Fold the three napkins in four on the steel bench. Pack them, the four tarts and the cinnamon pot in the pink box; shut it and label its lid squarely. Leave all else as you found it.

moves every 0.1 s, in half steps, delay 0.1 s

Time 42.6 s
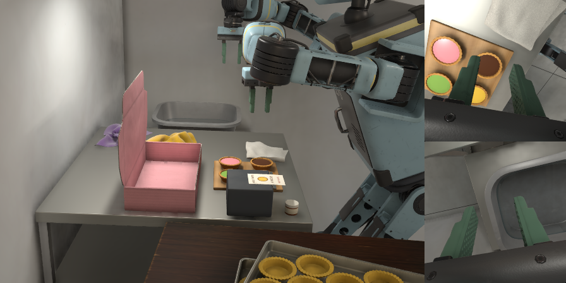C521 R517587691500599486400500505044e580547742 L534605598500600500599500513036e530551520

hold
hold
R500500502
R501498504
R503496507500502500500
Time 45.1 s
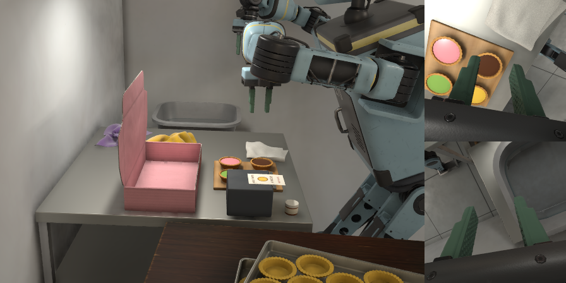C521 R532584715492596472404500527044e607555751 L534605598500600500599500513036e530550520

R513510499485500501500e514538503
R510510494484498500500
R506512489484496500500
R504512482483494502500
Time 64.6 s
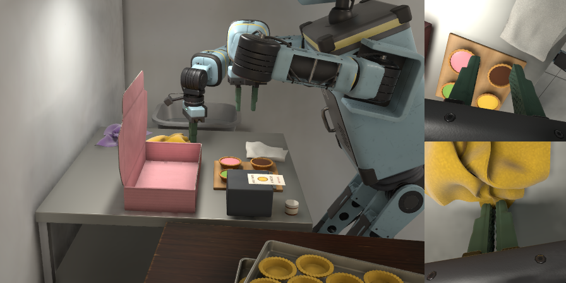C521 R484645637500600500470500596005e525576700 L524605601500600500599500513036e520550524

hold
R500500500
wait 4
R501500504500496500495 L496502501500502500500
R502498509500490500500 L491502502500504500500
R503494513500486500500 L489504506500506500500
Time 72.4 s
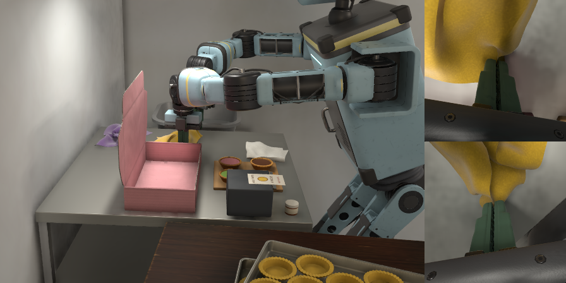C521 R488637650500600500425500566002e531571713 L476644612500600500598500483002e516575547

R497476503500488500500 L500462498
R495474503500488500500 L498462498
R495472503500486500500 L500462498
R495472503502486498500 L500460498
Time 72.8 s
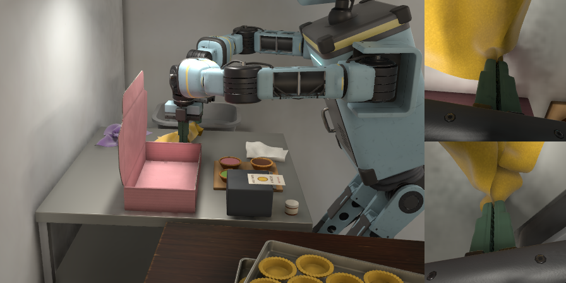C521 R487631651500600499419500558002e531567714 L476635612500600500599500483002e516569545

R493468503502488498500 L498460498500498500500
R492466500500488500500 L498458498
R491462502500486500500 L498456498
R491462504500486500500 L498454500500498500500
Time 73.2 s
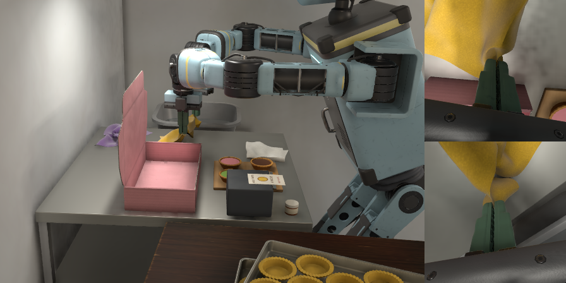C521 R485624651500600500413500550002e531564713 L476626611500600500599500484002e515565545

R491458504500486500500 L496454499e502470500
R491456504500484500500 L496452499500498500500
R489456504500484500500 L496450499500496500500
R489456504500486500500 L496452499
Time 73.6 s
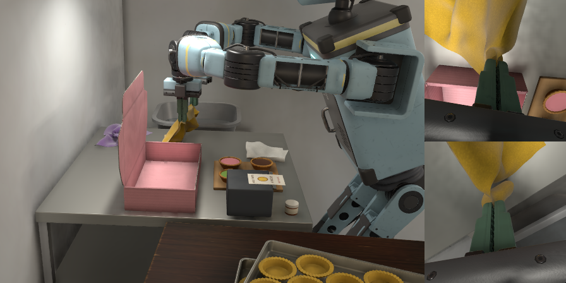C521 R484616652500600500409500541002e531561713 L475617611500600500599500485002e516560545

R489452504500486500500 L496450499500496500500
R489454504500484500500e498474491 L498452498
R487454503500484500500e500472492 L496452499500496500500
R487454503500486500500 L494452499
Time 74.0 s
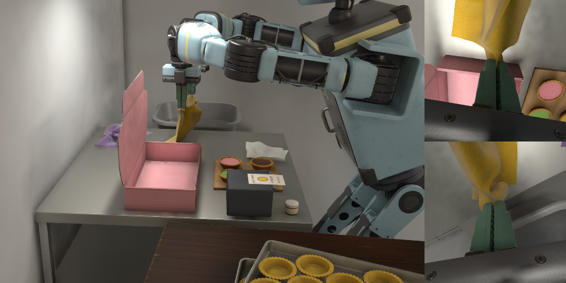C521 R481606653500600500405500531002e530556712 L475606611500600500599500488002e516555545

R489456504500486500500 L496454499500496500500
R489458504500486500500 L496456499
R489458504500488500500 L496456499500496500500
R489458504502488500500 L494458499
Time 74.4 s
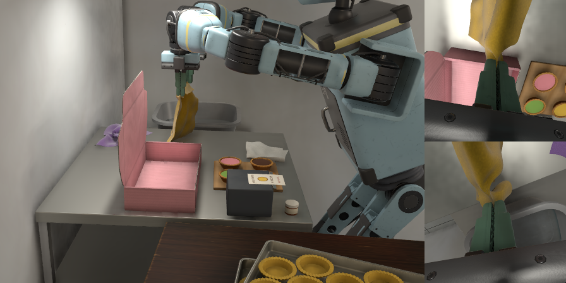C521 R478596654500600500402500520002e530552710 L474596611500600500600500490002e517550547

R489462504502488500500 L496462499500498500500
R489464502500490500500 L496464499500496500500e507476508
R491468502500490500500 L497468497
R493470503500492500500 L497470497
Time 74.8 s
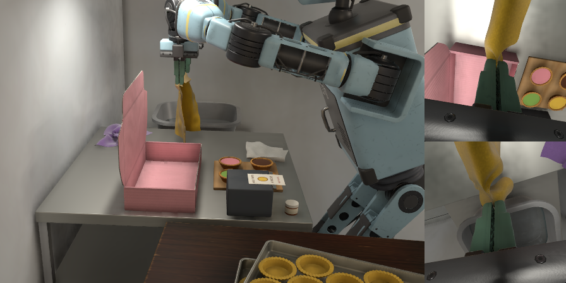C521 R476588654500600500401500512002e530548707 L473587611500600500600500493002e518546549

R493474503500492500500 L496474499500498500500
R493478503500494500500 L496478499
R495484503500496500500 L498484500500498502500
R497486503502496500500 L500488500
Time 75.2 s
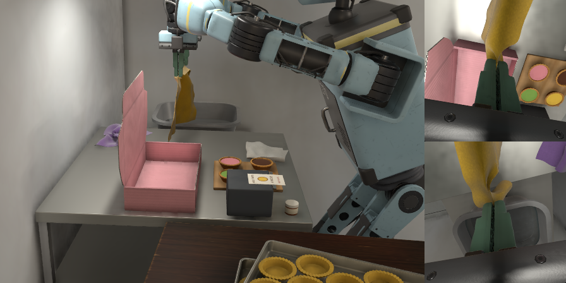C521 R474582655500600500400500506002e529546706 L472582610500600500600500494002e519543551

L500494498
hold
hold
hold
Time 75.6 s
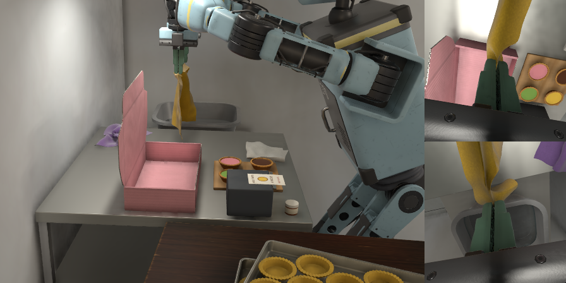C521 R474580655500600500400500504002e529545705 L472580610499600500600501495002e519542551

hold
hold
hold
hold
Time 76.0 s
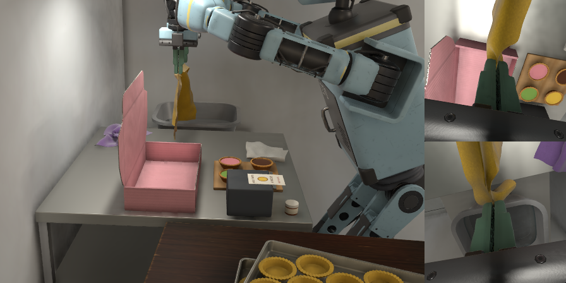C521 R474580655500600500400500505002e529545705 L472580610499600500600501495002e519542551

hold
hold
hold
hold
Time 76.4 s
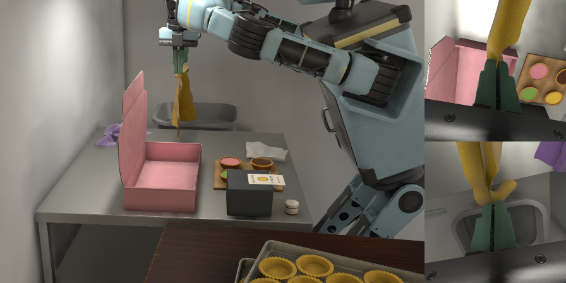C521 R474580655500600500400500505002e529545705 L472580610499600500600501495002e519542551

hold
hold
hold
hold
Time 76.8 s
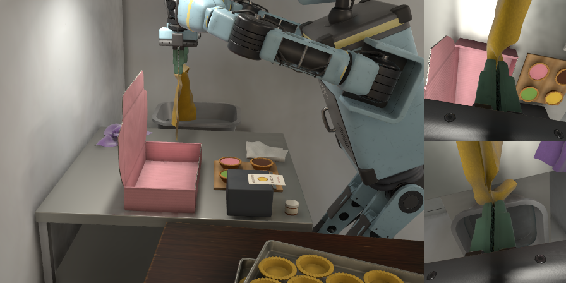C521 R474580655500600500400500505002e529545705 L472580610499600500600501495002e519542551

hold
hold
hold
hold
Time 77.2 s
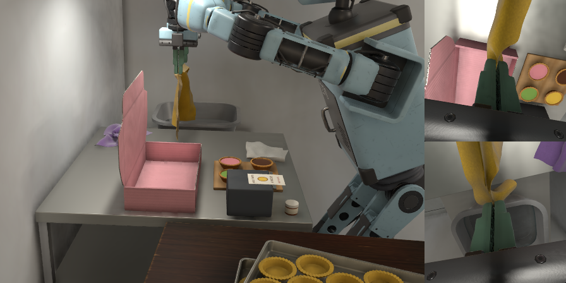C521 R474580655500600500400500505002e529545705 L472580610499600500600501495002e519542551

hold
hold
hold
hold
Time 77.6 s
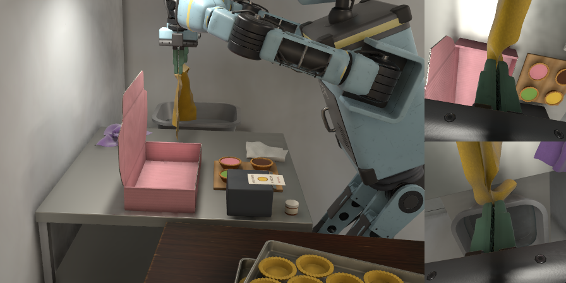C521 R474580655500600500400500505002e529545705 L472580610499600500600501495002e519542551

hold
hold
hold
hold
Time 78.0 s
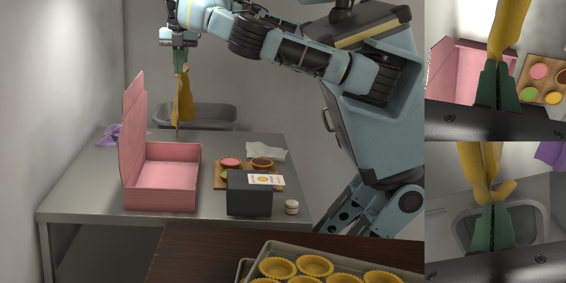C521 R474580655500600500400500505002e529545705 L472580610499600500600501495002e519542551

hold
hold
hold
hold
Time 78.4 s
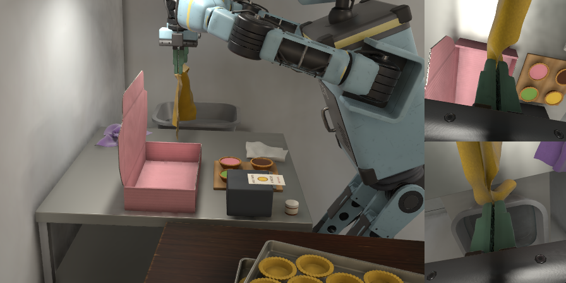C521 R474580655500600500400500505002e529545705 L472580610499600500600501495002e519542551

hold
hold
hold
hold
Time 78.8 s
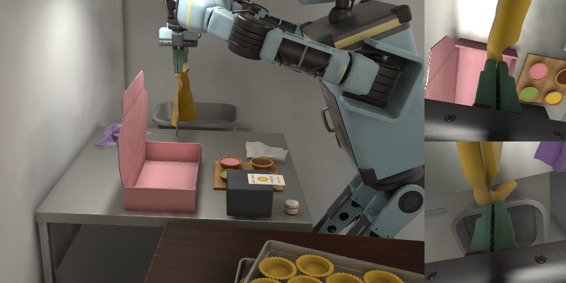C521 R474580655500600500400500505002e529545705 L472580610499600500600501495002e519542551

hold
hold
hold
hold
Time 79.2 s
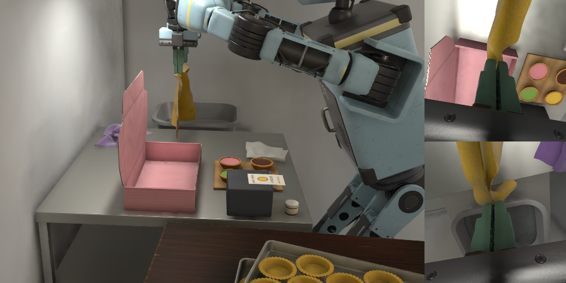C521 R474580655500600500400500505002e529545705 L472580610499600500600501495002e519542551

R506500501e503496505 L506500499
R514500501e508494512 L513502499
R520500500e507496514 L519502496
R524502501e508498518 L526502495
R528504502 L529502496
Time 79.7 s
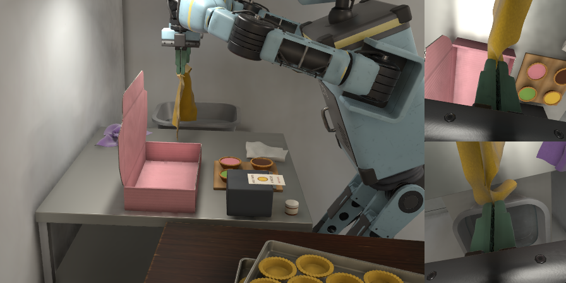C521 R476580655499600500400499505002e530544707 L474580610499600500600501495002e519542548

R533502501 L531502497
R534502501 L534502495
R536504502 L538504494e501494476
R540504503 L538504494e503492476
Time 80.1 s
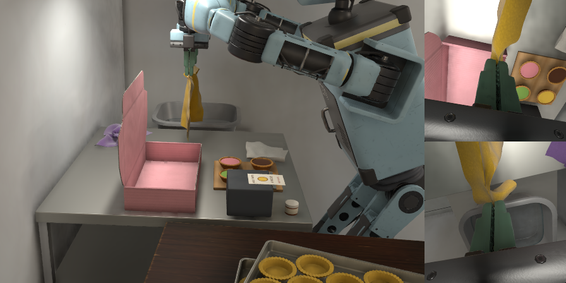C521 R483581655499600500400499504002e532545711 L481581609499600501600501495002e519543543

R543504501 L540504494
R543506501 L543506493
R544506504 L544504493
R544504504 L544504493
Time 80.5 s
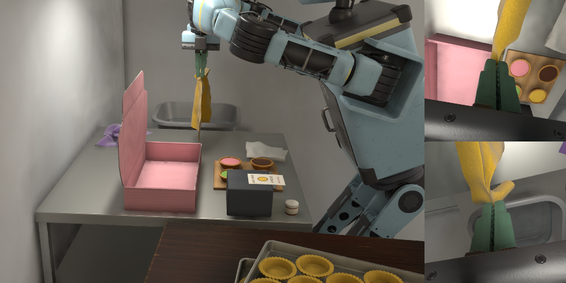C521 R492582655499600500400499504002e535545716 L490582609499600501600501495002e519542538

R544504504 L545504491
R544504504 L543504491
R544504504 L543504493
R542506505 L541504493e503494486
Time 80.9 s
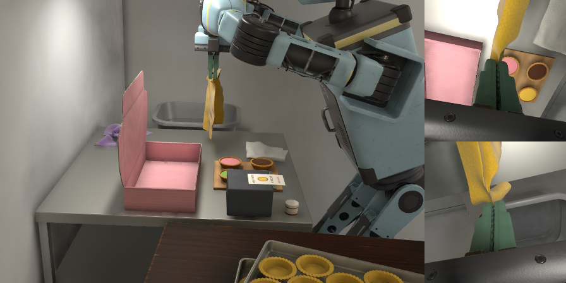C521 R501583654499600500400499504002e538546720 L499583608499600501600501495002e520542533

R542506505 L539504492e503494486
R540504505 L539504492496498499500e503496488
R536504506 L537504492e502498490
R534502505 L533504491e503496488
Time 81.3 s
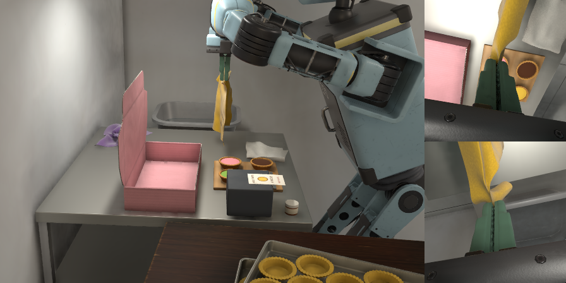C521 R510584654500600500400500504002e540546723 L508584607499600501600501495002e520542531

R532502505 L529504490e503498488
R525502506 L524504491e502498490
R521504507 L520504492e501498494
R517502506502500500500 L516502493e505494495
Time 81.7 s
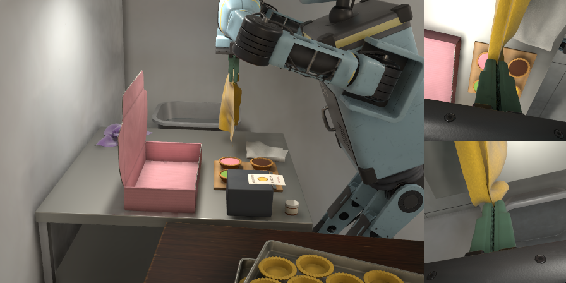C521 R516584654500600499400500505002e542546725 L514584606500600501600500495002e521541529

R513502505 L511500494
Re505496505 L506500493
L501498494
hold
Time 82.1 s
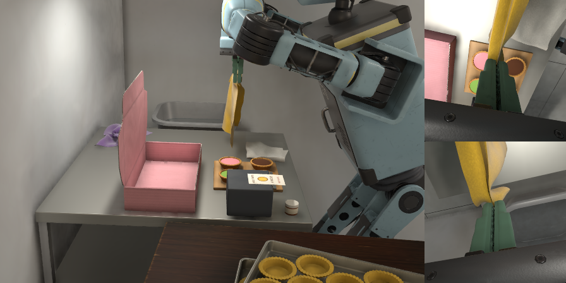C521 R519585654499600499400499504002e543546726 L517584606500600501600500495002e521540529

hold
hold
hold
hold
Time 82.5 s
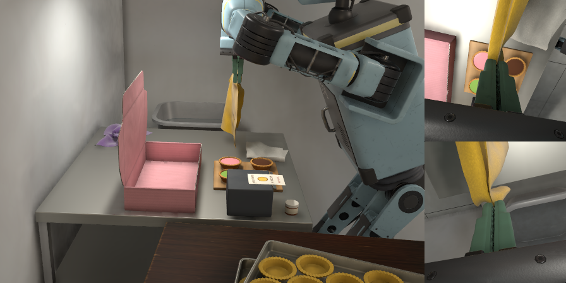C521 R519585654499600499400499504002e543545726 L517585606500600501600500495002e521540529

hold
hold
hold
hold
